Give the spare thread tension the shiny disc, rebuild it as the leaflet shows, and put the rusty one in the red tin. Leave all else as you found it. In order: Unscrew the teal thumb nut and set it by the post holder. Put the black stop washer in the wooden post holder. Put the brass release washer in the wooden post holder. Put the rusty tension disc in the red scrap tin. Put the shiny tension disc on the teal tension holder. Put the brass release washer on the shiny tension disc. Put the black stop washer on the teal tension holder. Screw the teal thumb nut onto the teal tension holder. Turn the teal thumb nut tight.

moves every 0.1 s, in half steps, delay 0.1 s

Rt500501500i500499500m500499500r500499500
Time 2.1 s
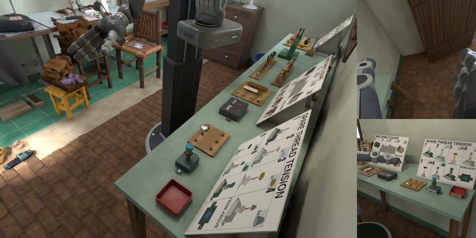C540 R428578424459538417424537554152t500408676i530590678m500590678r470590678e501464472

R507500496498500491500t500509500i500491500m500491500r500491500
R517500489495500475500t500512500i500488500m500488500r500488500
R525500484496498467500t500511499i500489499m500489499r500489499
R532504479496498464500t500508499i500490499m500490499r500490499
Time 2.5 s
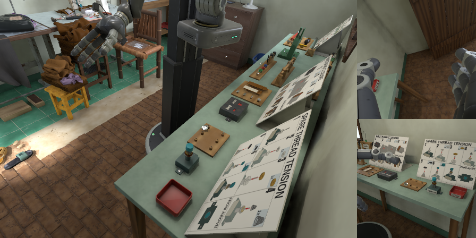C540 R430578423462539416428544553143t500415677i530582679m500582679r470582679e502464473

R538508473497496463500t500507500i500489500m500489500r500489500
R544510471499494464500t500506500i500488500m500488500r500488500
R548510467502494465500t500507500i500488500m500488500r500488500
R551510465504494465500t500507499i500488500m500488500r500488500
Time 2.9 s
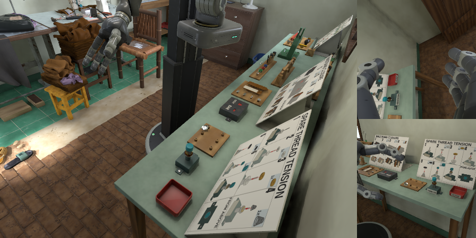C540 R440580417479546414444566550117t500426676i530566678m500566678r470566678e504463474

R554514465506494466500t500508499i500488500m500488500r500488500
R556516463508494467500t500509499i500488500m500488500r500488500
R553514463511494467500t500510500i500488500m500488500r500488500
R553514463514496467500t500510500i500488500m500488500r500488500
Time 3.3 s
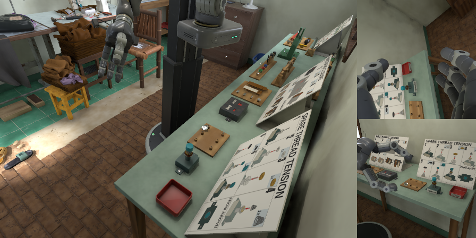C540 R452583408495554416461576551094t500435676i530552678m500552678r470552678e507462472

R553514463514496467500t500511500i500488500m500488500r500488500
R553514463517496467500t500511500i500488500m500488500r500488500
R551516465522498471500t500511500i500488500m500488500r500488500
R553514463522498473500t500512500i500495500m500495500r500495500
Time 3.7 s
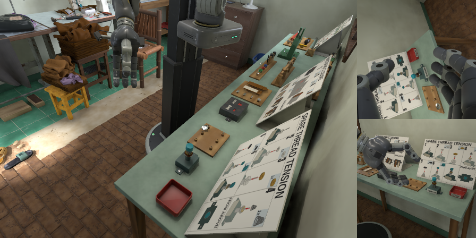C540 R464587400512563423479577560068t500446676i530537678m500537678r470537678e510463469

R554514462523498475500t500512500i500495500m500495500r500495500
R554516462527500477500t500512500i500496500m500496500r500496500
R556518461530500480500t500512500
R557518459533502483500t500501500i500499500m500499500r500499500
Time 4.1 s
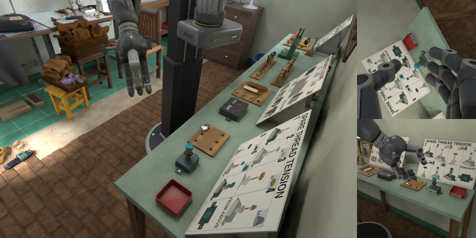C540 R475590393524572435491569572050t500458676i530531678m500531678r470531678e515464463

R559518458534504487500t500503499i500497499m500497499r500497499
R562518456533504490500t500504500i500499500m500499500r500499500
R566520454535504494500i500500501m500500501r500500501
R569524452536504499500t500504500i500501500m500501500r500501500
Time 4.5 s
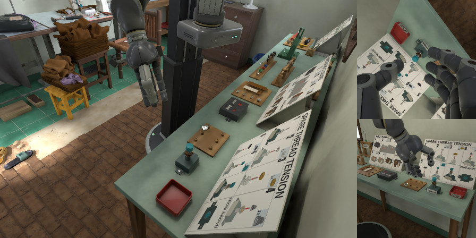C540 R490595383532584456500546589041t500464676i530529678m500529678r470529678e524467455

R574526448535506504500t500501500i500499500m500499500r500499500
R578526447535506510500t500502500i500500499m500500499r500500499
R578526450530508514500
R571528453527510516500i500501500m500501500r500501500
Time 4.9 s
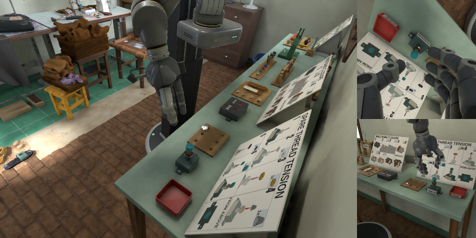C540 R506601372527594479503521598038t500467676i530529678m500529678r470529678e539475444

R559526461525514521500
R545522470522518523500
R534518479517520523500
R524516488512520524500
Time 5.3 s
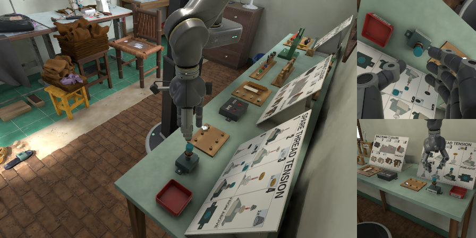C540 R518607364511599495513504599038t500468676i530530678m500530678r470530678e558486437

R515512493508514519500
hold
hold
hold
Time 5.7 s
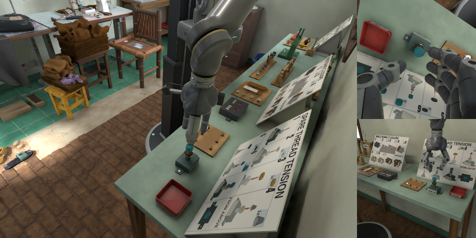C540 R520609363500600500521500598038t500468676i530530678m500530678r470530678e568492435

hold
R501514504500508500500t500503500i500497500m500497500r500497500
R498530507500518500500i500499500m500499500r500499500
R498542507500520500500i500498500m500498500r500498500e501520489
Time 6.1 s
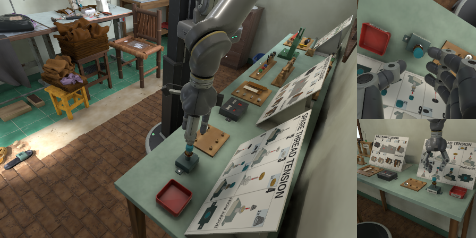C540 R520611364500600500525500597036t500469676i530528678m500528678r470528678e568493435

R501546507500520500500t500503499
R501548504500520500500t500501500
R501546502500520500500t500503500i500499500m500499500r500499500
R500536500500518500500i500497500m500497500r500497500
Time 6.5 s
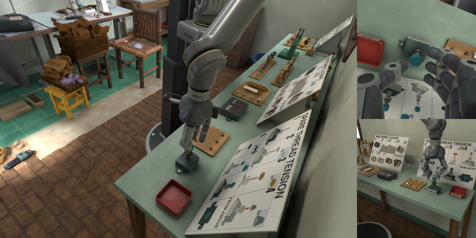C540 R520621365500600500540500592032t500472675i530527678m500527678r470527678e569498432

R500526500500518500500t500504500i500496500m500496500r500496500
R498514501t500504500i500496500m500496500r500496500
R500504500t500504500i500496500m500496500r500496500
Rt500498500i500496500m500496500r500496500
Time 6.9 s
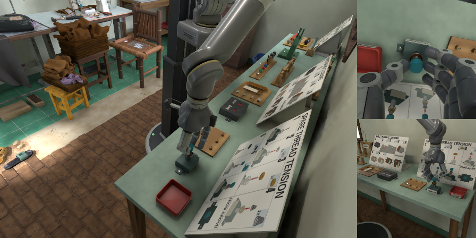C540 R520626364500600501549500587025t500475675i530523678m500523678r470523678e570503430

Ri500496500m500499500r500496500
R501500502500494500500t500503499i500500499r500500499
R500500500500456500500t500509498i500499499m500497499r500499499
R500500500500414500500t500512497i500498499m500496499r500498499
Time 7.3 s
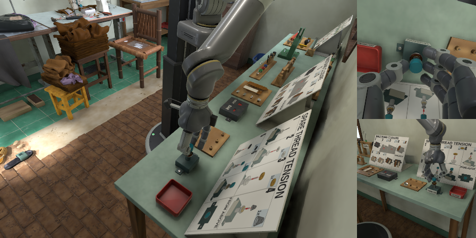C540 R520626365500600501543500590025t500474675i530520677m500522678r470520677e570503430

R500500500499394498500
R501498502500390500500i500497499m500495498r500497499
R501498504500392500500t500509497i500498500m500493498r500498500
R501500504500392500500
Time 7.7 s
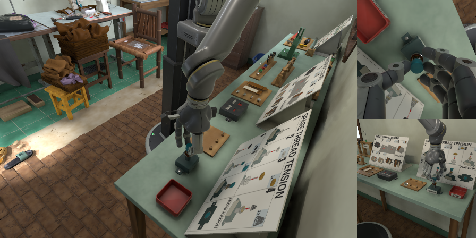C540 R520626364500600500465500594022t500477675i530518676m500523678r470518676e562497431

R500498503500392500500
R500498503500392500500
R500498503500392500500t500509497i500499500r500499500e446478504
R500498503502392499500m500492498
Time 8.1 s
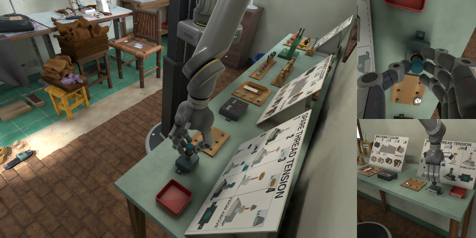C540 R520626364499600500407499538022t500478675i530517677m500523678r470517677e553492432

R498498501502392499500
R498500501499392498500
R498498501499392498500i500499500r500499500
R498498501500392500500
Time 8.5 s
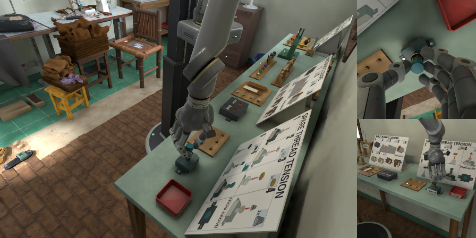C540 R520626365500600500410500457021t500478675i530516677m500523678r470516677e542489433

R497500500500392500500
R499498498502392499500
R499498498502394499500
R499500498500394500500
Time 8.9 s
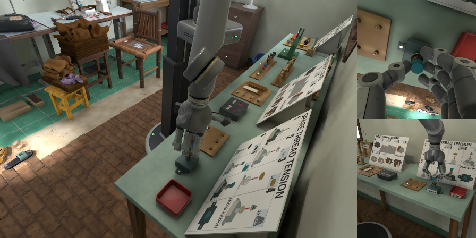C540 R520626365500600500472500404021t500478675i530515677m500523678r470515677e533488434

R500498500500392500500m500491498
R502498499500392500500
R500500497502392499500t500509497m500490497
R502500499502394499500
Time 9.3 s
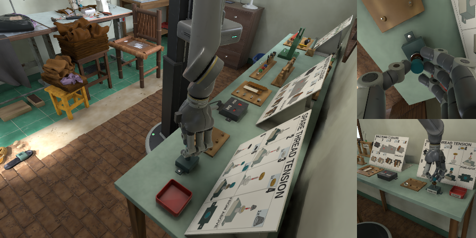C540 R520626365500600500552500414021t500478675i530515677m500523678r470515677e524487436

R502500499500394500500
R503500500500392500500
R503500500500392500500
R504500499500394500500
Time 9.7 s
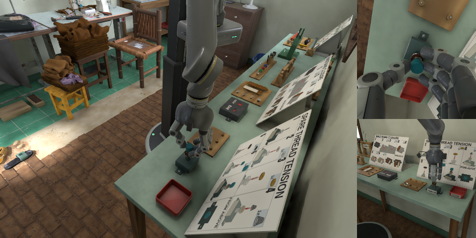C540 R520626365500600500598500481021t500478675i530515677m500522678r470515677e515489437

R504500499500394500500
R504500502500400500500t500507498m500493498
R504500502500436500500t500502499m500498499e477510504
R504500502503484500500t500499500i500501500m500501500r500501500
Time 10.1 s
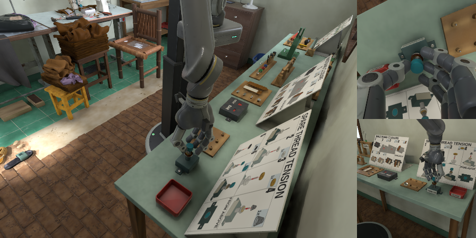C540 R520626364500600499585500553022t500477676i530515677m500522678r470515677e508491438

R504500502503542500500t500498500i500503500m500502500r500503500
R504500502500588500500t500497500i500504500m500504500r500504500
R501500502500606500500t500497500i500505500m500504500r500505500
R500500503500608500500m500502500
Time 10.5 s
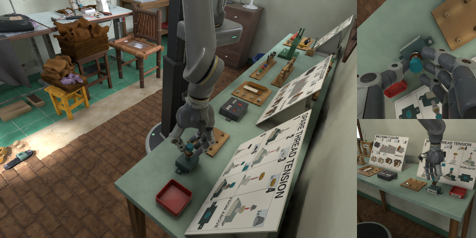C540 R520626364500600500599500517028t500474676i530518677m500525678r470518677e510491438

R498500501500608500500t500499499i500502500r500502500
R500500500500608500500i500503501r500503501
R500500500500608500500i500504501r500504501
R500498500500608500500i500504501r500504501
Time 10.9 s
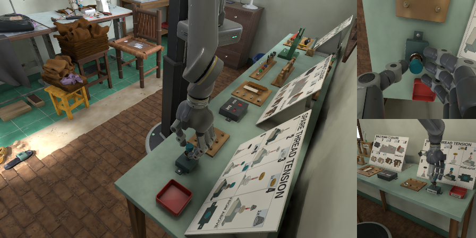C540 R520626365500600500578500438031t500472675i530522677m500527678r470522677e518489436

R500498500500606500500t500500501
R500500500501606502500e536496496
R500500500501608502500t500500501
R500500500500606500500i500501500r500501500
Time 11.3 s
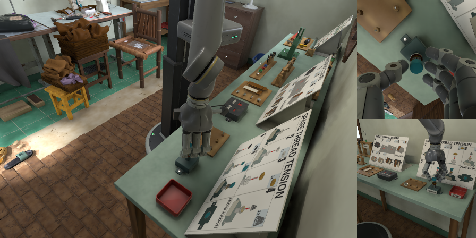C540 R520626364500600500506500400031t500472676i530525678m500527678r470525678e526488435

R501500502500606500500
R500500503500608500500m500499500
R500500500498608501500
R500500500500606500500
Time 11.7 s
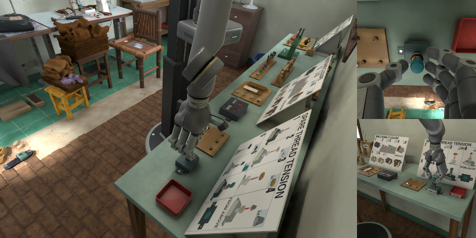C540 R520626365500600500430500428031t500472676i530526678m500526678r470526678e535488434

R500500500500606500500
R500500500500606500500
R501500502500606500500
R500500500501606502500
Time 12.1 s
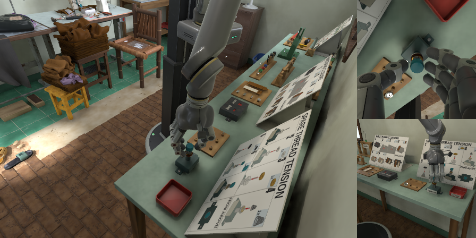C540 R520626365501600500400501503031t500472676i530526678m500526678r470526678e545489433

R500500500501606502500e541514496
R502500499498606501500
R498500501498608501500
R500500500500608500500
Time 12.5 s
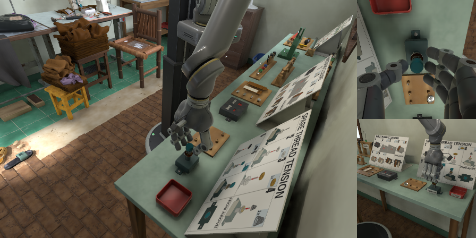C540 R520626365500600500435500576031t500472676i530526678m500526678r470526678e554493432

R502500499500606500500
R500502500501606502500
R500500500500606500500
R500500500500600500500t500505500i500497501m500495500r500497501
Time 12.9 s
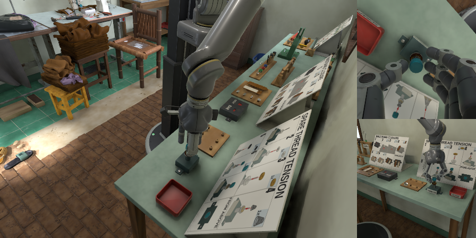C540 R520626365500600500512500599031t500472676i530526678m500526678r470526678e565499430

R498500501500562500500t500506500i500496501m500494500r500496501
R500500500500522500500t500506500i500495500m500494500r500495500
Rt500502499i500499499m500499499r500499499
Rt500505498i500498499m500497499r500498499
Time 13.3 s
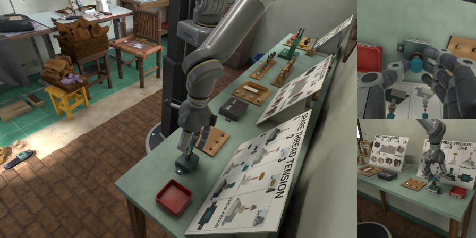C540 R520626364500600500549500587023t500475677i530522678m500522679r470522678e571503430

Rt500509497i500497499m500495498r500497499
R501500502500500500500t500511496i500496499m500494498r500496499
R501500502500494500500
R500500503500454500500i500497499m500493498r500497499
R500500503500412500500t500509497e461468504
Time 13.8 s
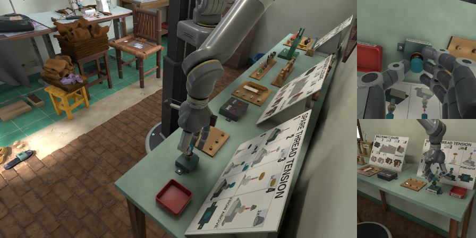C540 R520626364500600500543500590022t500477676i530518677m500522678r470518677e570503430

R500498503500394500500i500499500r500499500
R500498503500390500500t500508497
R500500503500390500500
R500498503500392500500
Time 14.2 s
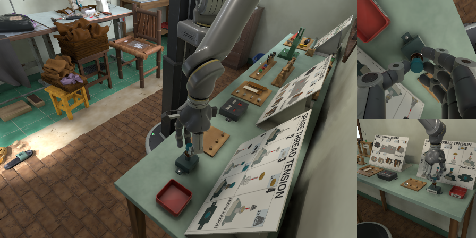C540 R520626364500600500466500594022t500477676i530517677m500522678r470517677e562496431

R498498501500392500500t500507498r500501500
R498500501500392500500
R498498501500392500500
R498498501500392500500
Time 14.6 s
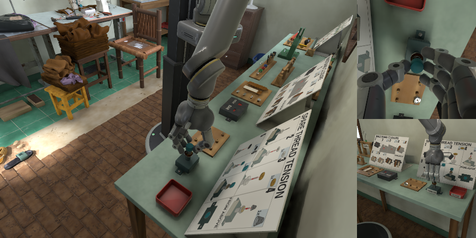C540 R520626365500600500407499537022t500477676i530517677m500522678r470518677e552492432

R500500500499392498500
R500500500499394498500e446488504
R500498500502394499500
R499498498502394499500
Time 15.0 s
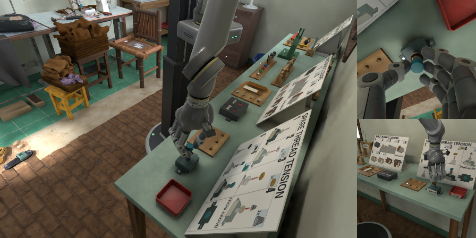C540 R520626365500600500410500457022t500478676i530517677m500523678r470518677e542488433

R502500499500392500500
R502500499500392500500
R502500499500394500500
R502500499502394499500
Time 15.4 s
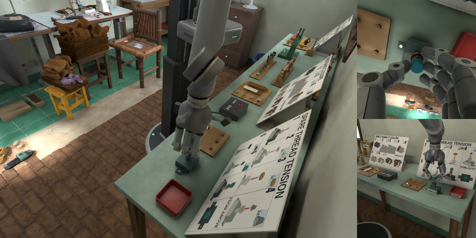C540 R520626365499600500472500404022t500477676i530517677m500523678r470518677e533487434

R502498499502394499500
R503500500502394499500
R503500500500392500500
R503500500500392500500
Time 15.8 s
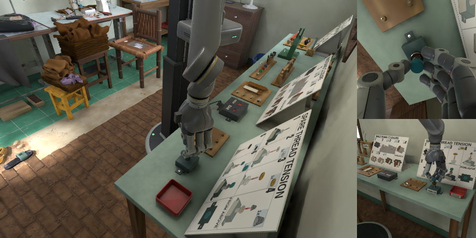C540 R520626365499600500551500414022t500477676i530517677m500523678r470518677e524488435

R503500500502394499500
R504500502502394499500
R504500502502392499500
R504500502500392500500e458512506
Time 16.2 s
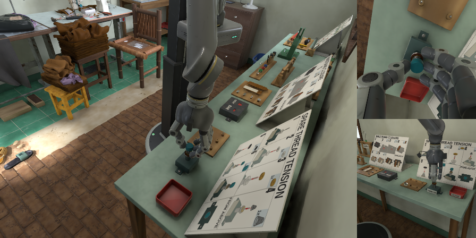C540 R520626364500600500595500470022t500477676i530517677m500522678r470518677e516489437

R504500502500394500500
R503500503502400499500t500506498m500494498
R503500503502438499500t500502499m500498499
R503500503500484500500t500499500i500501500m500501500r500501500
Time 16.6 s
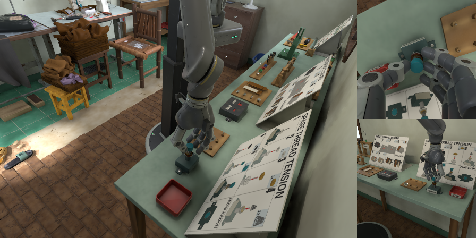C540 R520626364500600500584500554022t500477676i530517677m500523678r470518677e507492438

R503500503500542500500t500498500i500503500m500502500r500503500
R503500503500588500500t500497500i500504500m500504500r500504500
R501500502500606500500t500497500i500504500m500504500r500504500
R500500503500608500500i500503500
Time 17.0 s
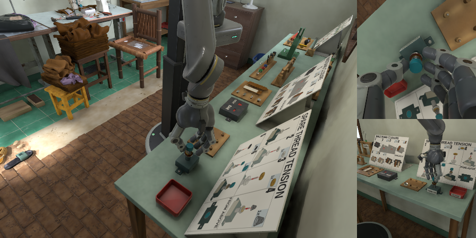C540 R520626365500600500599500516029t500473676i530520677m500525678r470521677e509491438

R500500500500608500500t500498499m500501500
R500500500500608500500t500499500i500503501r500502501
R500498500500606500500i500503501m500499500r500503501
R500498500500606500500i500503501
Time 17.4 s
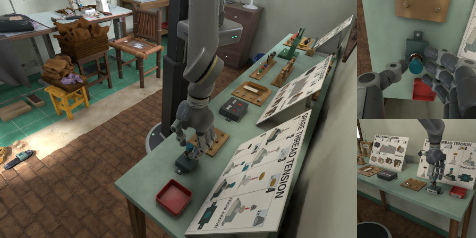C540 R520626365500600500578500438032t500472676i530523677m500527678r470523677e518489436

R500500500500608500500
R500500500500608500500
R500500500500606500500e533500496
R500500500500606500500i500501500
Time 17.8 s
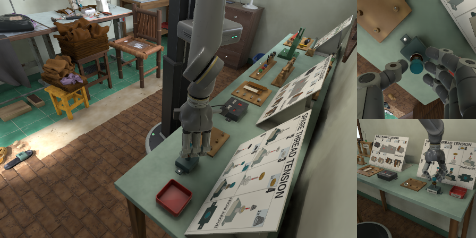C540 R520626365500600500506500400031t500471676i530525678m500526678r470525678e527487435

R498500501500606500500
R500498500500606500500
R501500502500608500500
R500500500500606500500
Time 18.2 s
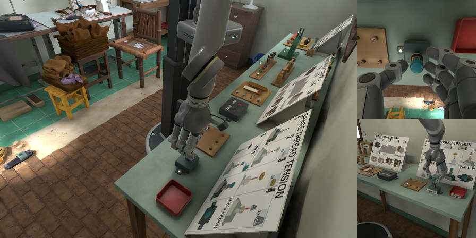C540 R520626365500600500431500428031t500471676i530526678m500526678r470525678e535488434

R500500500500606500500
R500500500500606500500
R501500502500608500500
R500500500500608500500
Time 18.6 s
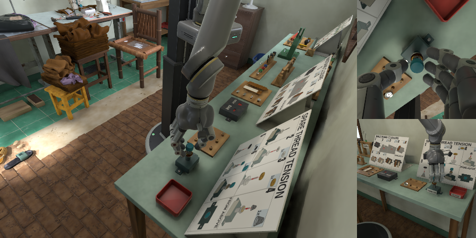C540 R520626365500600500400500503031t500471676i530526678m500526678r470525678e545489433

R500500500501606502500
R500500500501606502500e540516495
R500500500498606501500
R498500501498606501500
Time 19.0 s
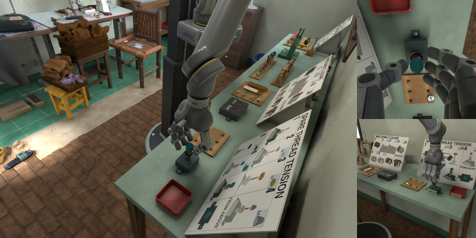C540 R520626365500600500435500576031t500471676i530526678m500526678r470525678e554493432

R500500500500606500500
R502500499500608500500
R500500500500608500500
R501500502500600500500t500505499i500496500m500495499r500497500
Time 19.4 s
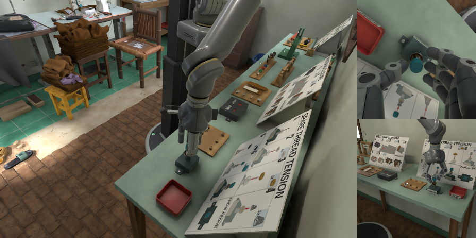C540 R520626365500600500512500599031t500471676i530526678m500526678r470525678e564498431

R500502500500562500500t500506499m500494499r500496500
R500500500500522500500t500506500i500496500m500494500r500496500
R498500501t500499500i500495500m500496500r500496500
Rt500501500i500500499m500500499r500501500
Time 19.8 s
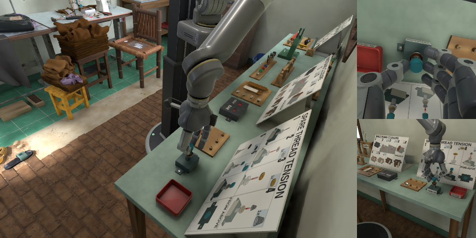C540 R520626364500600500549500587024t500475676i530522678m500522678r470522678e570502430

Rt500504498i500500499m500499499r500500499
Rt500508497i500499499m500498499r500499499
R500500500500492500500t500508497
R500500500500454500500m500497499r500498500
